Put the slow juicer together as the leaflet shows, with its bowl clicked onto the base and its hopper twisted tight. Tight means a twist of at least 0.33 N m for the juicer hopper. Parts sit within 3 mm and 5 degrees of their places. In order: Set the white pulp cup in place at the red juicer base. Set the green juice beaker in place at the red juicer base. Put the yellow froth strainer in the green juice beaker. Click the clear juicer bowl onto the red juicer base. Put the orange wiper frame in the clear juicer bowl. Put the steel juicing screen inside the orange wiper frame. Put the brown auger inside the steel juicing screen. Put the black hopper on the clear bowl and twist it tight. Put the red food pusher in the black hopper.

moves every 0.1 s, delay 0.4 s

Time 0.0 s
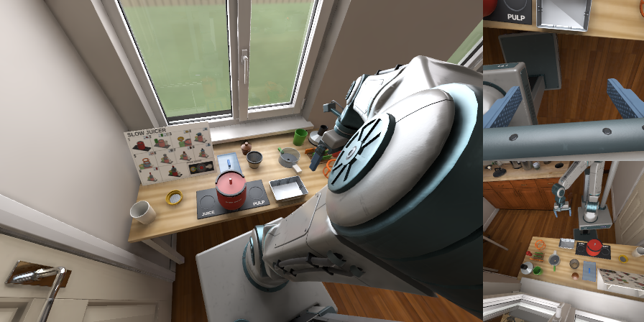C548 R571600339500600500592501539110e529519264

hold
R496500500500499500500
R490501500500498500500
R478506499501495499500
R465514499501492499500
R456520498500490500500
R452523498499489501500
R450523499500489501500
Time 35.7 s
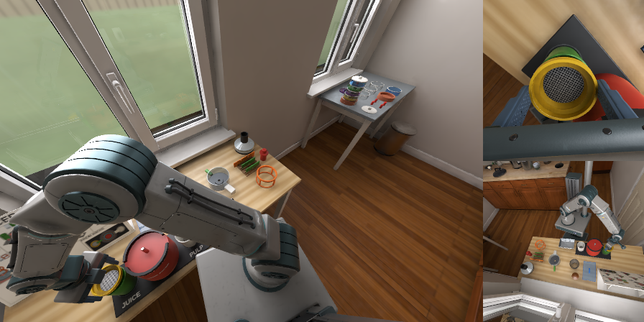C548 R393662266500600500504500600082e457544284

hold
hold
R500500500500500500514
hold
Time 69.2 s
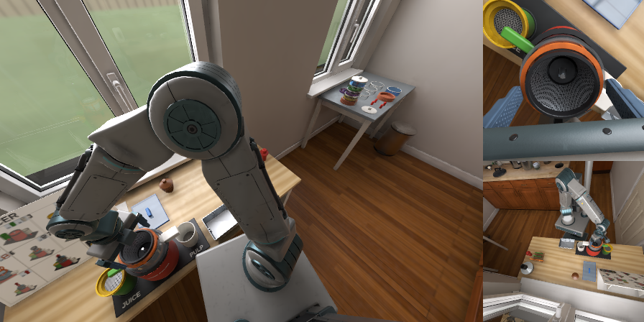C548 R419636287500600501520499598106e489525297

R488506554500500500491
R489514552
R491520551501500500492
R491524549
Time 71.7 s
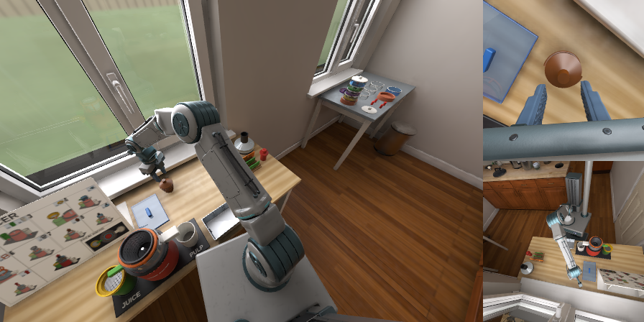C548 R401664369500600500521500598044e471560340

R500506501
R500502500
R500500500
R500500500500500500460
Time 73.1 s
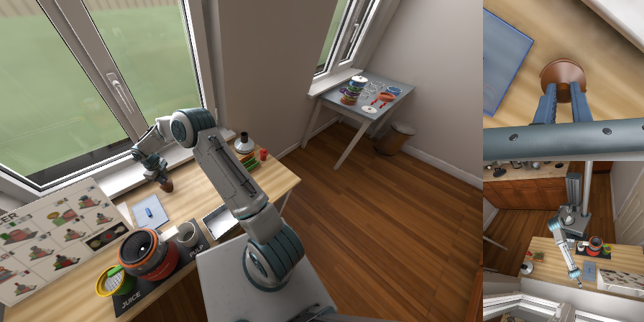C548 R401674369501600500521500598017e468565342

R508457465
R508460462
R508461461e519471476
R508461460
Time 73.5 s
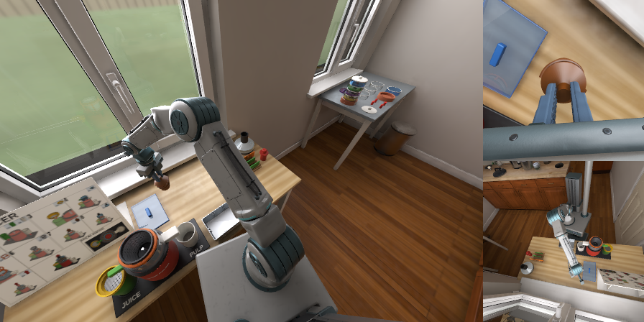C548 R403657363500600500521499598017e473555337

R509462460
R509464458
R509465457
R509466457
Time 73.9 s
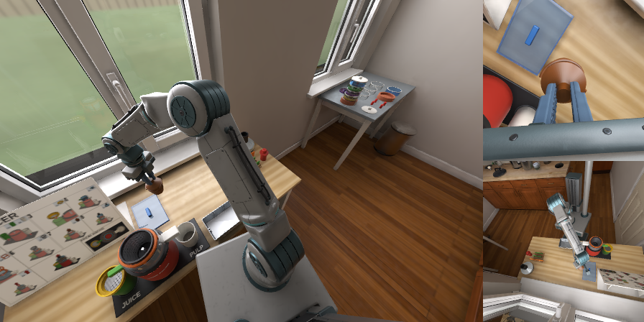C548 R406640346500600501521499598017e480541326

R509467455
R510471454
R510476452
R510484449
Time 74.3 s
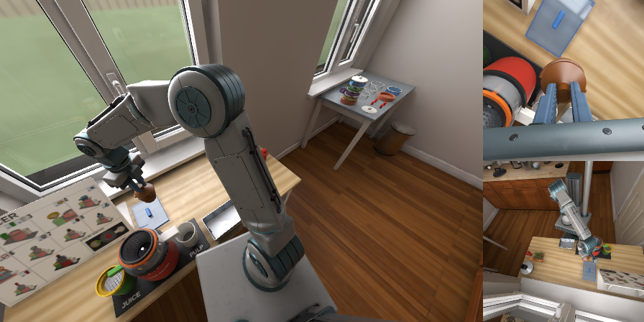C548 R410624328500600500521499598017e488531313

R510492448499500501500
R510500453
R509504461
R506505472
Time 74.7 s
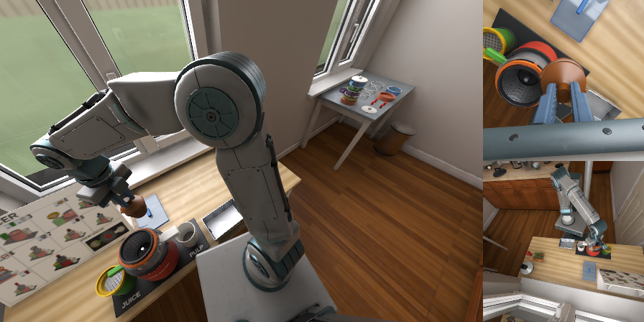C548 R414613308501600501521499598017e495524300

R504503481
R502501491
hold
hold
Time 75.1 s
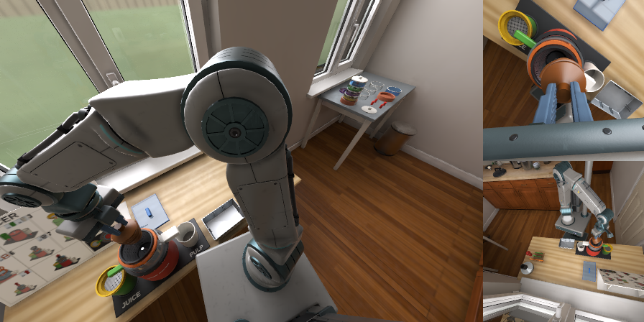C548 R419613289500600500521500598017e500521292

hold
R500505501
R500511501
R500515501
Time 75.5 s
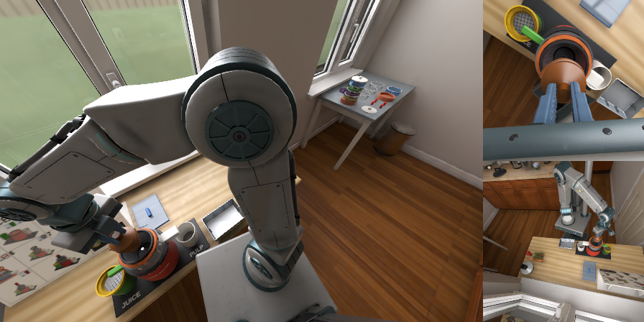C548 R419614285500600500521500598017e500521290

R500515501
R500515500
R500515500
R500515500
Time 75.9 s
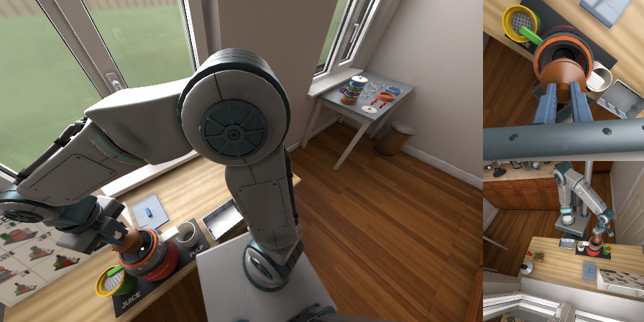C548 R419617286500600500521500598017e499521291

R500515500
R500516500
R501516500
R501514500
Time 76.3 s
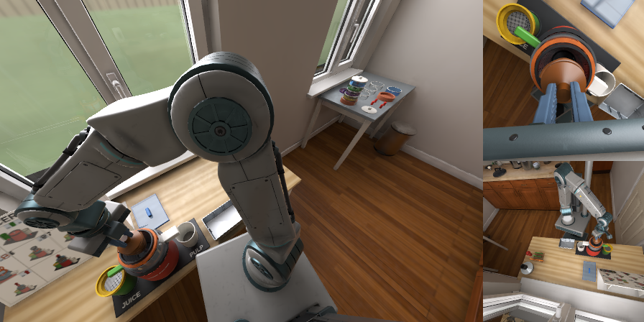C548 R419624286500600500521500598017e496522293

R500512500
R500511500
R500509500
hold
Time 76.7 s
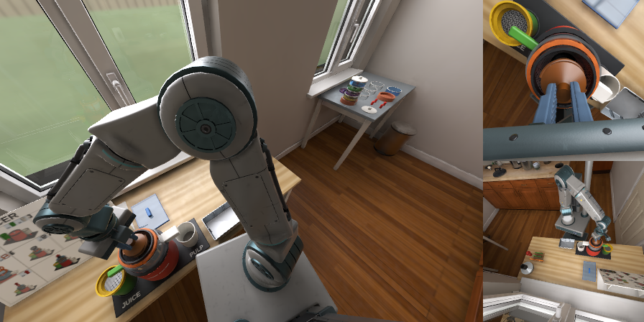C548 R419631286500600500521500598017e493524295

hold
hold
R500501500500500499517
hold
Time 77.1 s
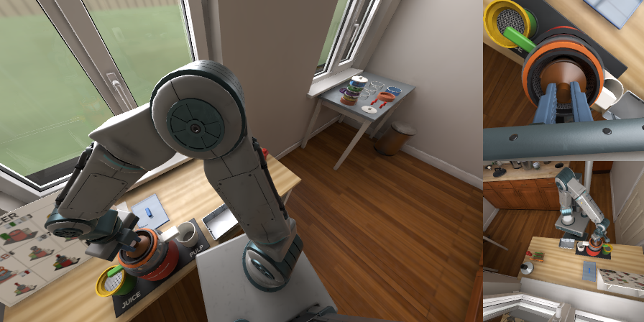C548 R419636286500600500521500598017e490525297

R500500500500500500500
hold
R501493500
R501483501
R504476508500500500503
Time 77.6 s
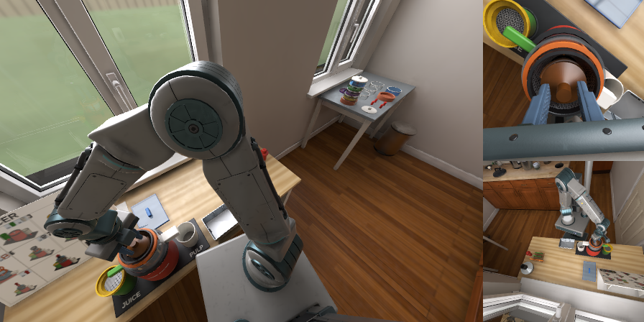C548 R419636286501600500521500598034e489525297

R511475518
R518481532500500500505
R524489542
R526496548500500500503
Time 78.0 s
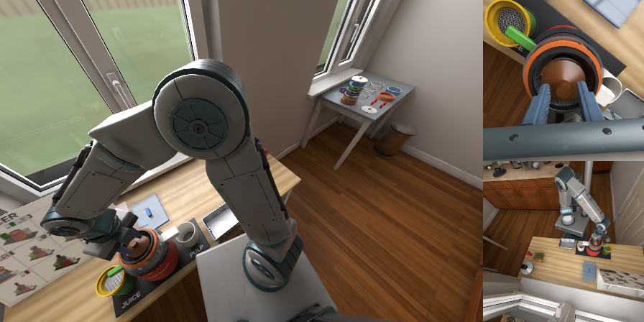C548 R419633286500600500521500598034e491524296

R526501550
R526504550
R526506550
R526508549501500499505
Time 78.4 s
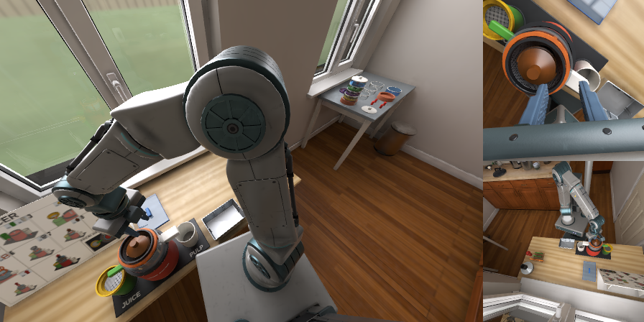C548 R426624298500600500521500598039e502521293

R526510549
R526510549501500500503
R526510550
R526510550
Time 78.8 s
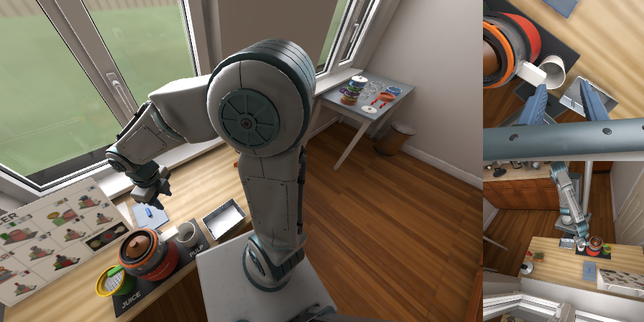C548 R437626320500600499521501598042e507520294

R525511549e504507527
R526510549500500500505
R526510549
R526510549500500499503
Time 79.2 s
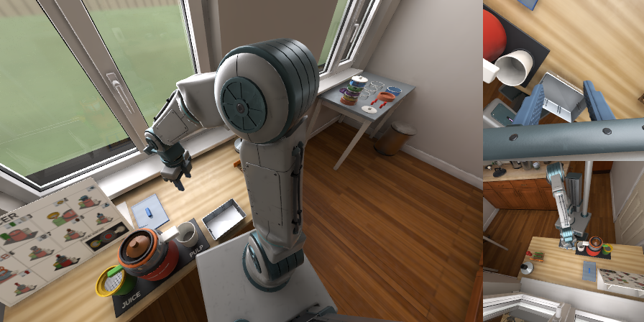C548 R448630341500600500521500598050e508521300

R525511549
R526511549
R526511548
R526510548501500500505
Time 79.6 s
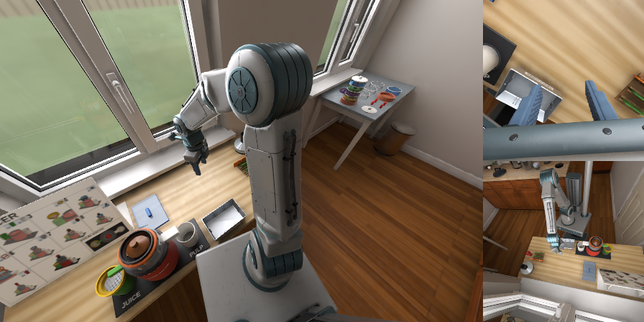C548 R459635362499600499520501598055e510524312

R525511549
R525511549
R525511549
R526511548501501500505
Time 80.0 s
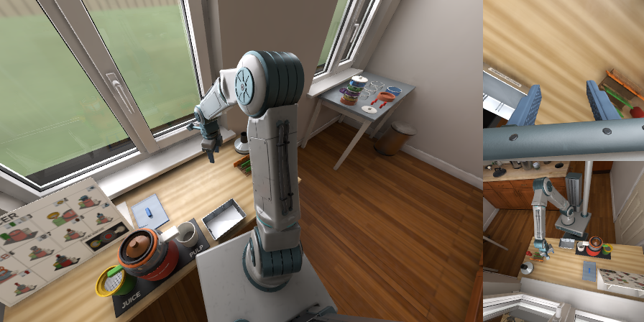C548 R470639384500600499520501598058e512530326

R526511548
R525511548500500500503
R525511549
R526511549501500500503
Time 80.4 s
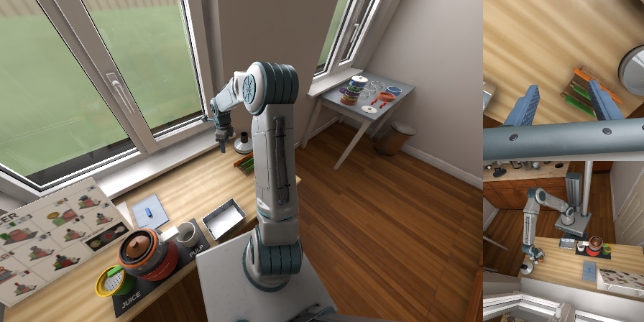C548 R481644405500600499520501598063e516539339

R526511548
R523510545
R520509541
R517507532
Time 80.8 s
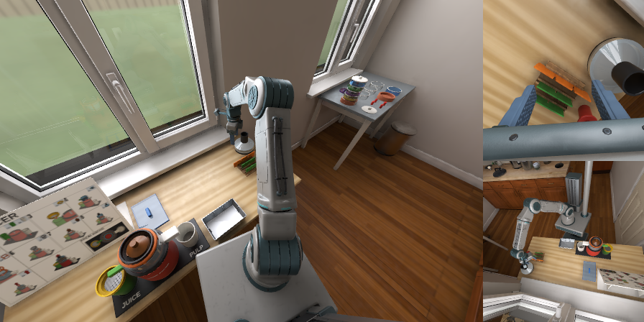C548 R492649426500600499521501598071e519552352

R512505522
R506502512501500500503
R502501505
hold
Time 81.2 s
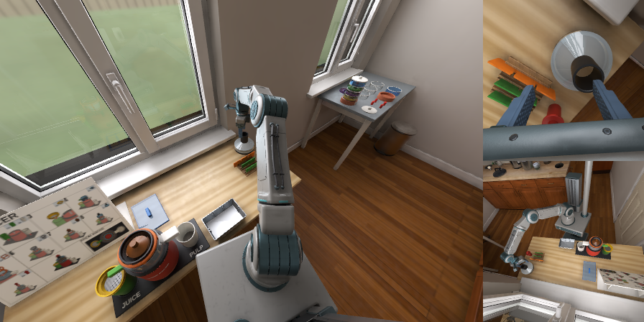C548 R502654446500600499521501598074e521569364

hold
hold
hold
hold
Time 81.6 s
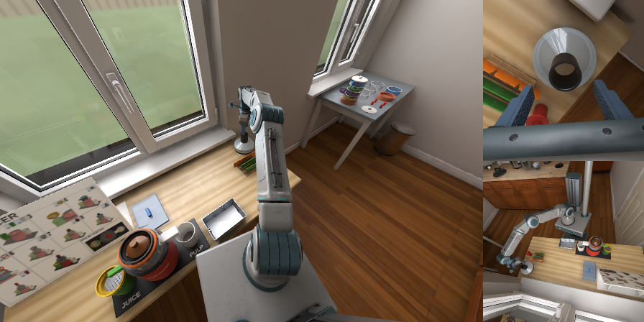C548 R505655452500600500521500598077e521577367

R499508501
R497517502
R497523502
R498522501
R499522500
R500521501
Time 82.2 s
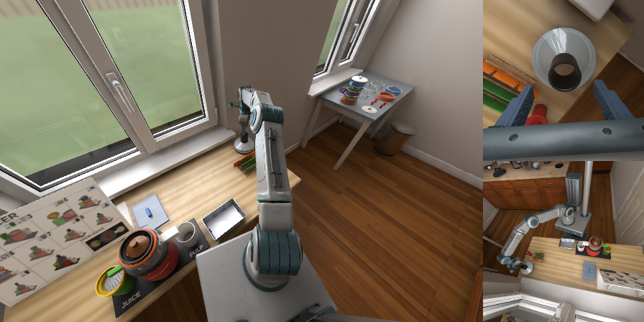C548 R505656452500600500521500598077e521577368

R500518500
R500512500
R500506500
R500502500
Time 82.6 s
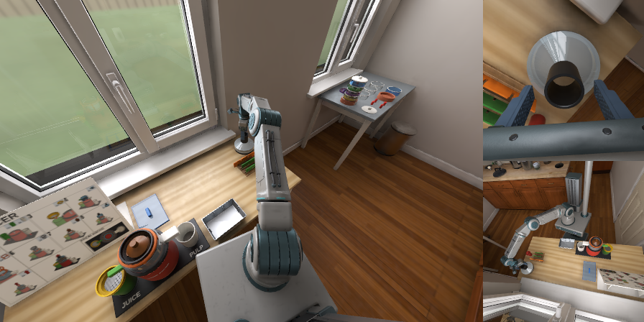C548 R504666453500600500521500598077e520582370

hold
R500499500500500500460
R500500500500500500460
R500500500500500500460
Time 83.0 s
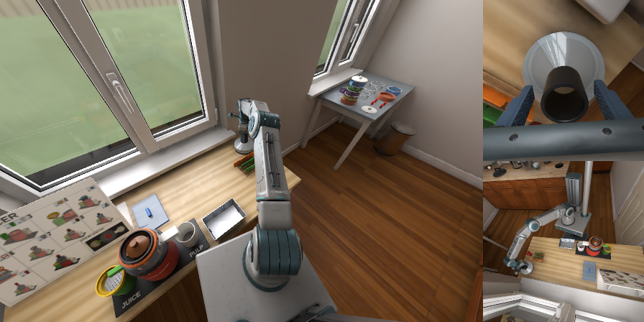C548 R504672453500600500521500598077e520585371

R500500499500500500490
R500500500500500500490
R500500500500500500490
hold
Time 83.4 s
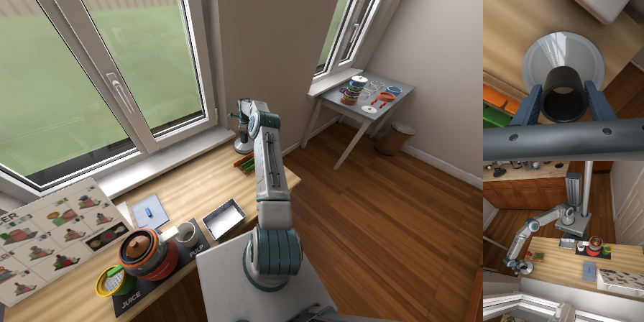C548 R504672453500600500521500598050e520585370

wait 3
R499488500
R499474498
R496459494500499500500
R493451489
R487452479500499500500
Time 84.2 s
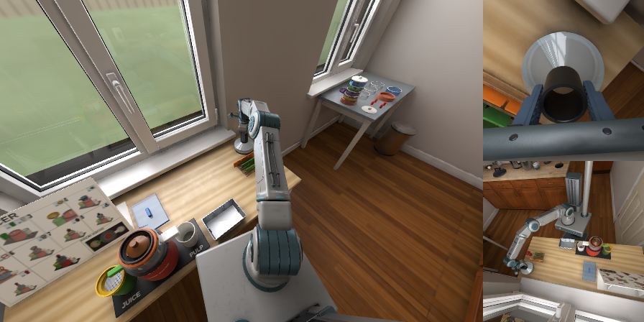C548 R504671453500600500521500598050e520585370

R482457470500498500500
R479465462
R477472457499499500500
R477477455499499500500e499460469
